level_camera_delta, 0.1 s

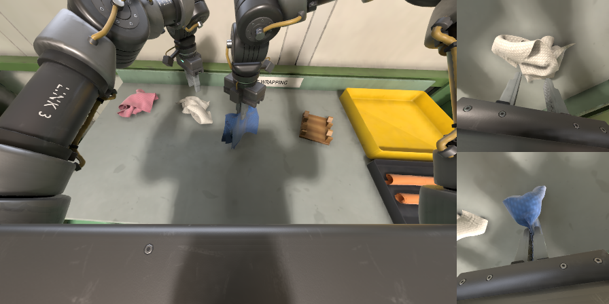R 43 362 374, 0 100 0, 77 0 -64, 4. L -141 387 565, 0 100 0, -64 0 77, 40. Base. Head 0 58. Camera 514, 0 85 53, 100 0 0

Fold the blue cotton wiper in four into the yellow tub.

R499500500500500500499 L499500500500500500500 B500500461
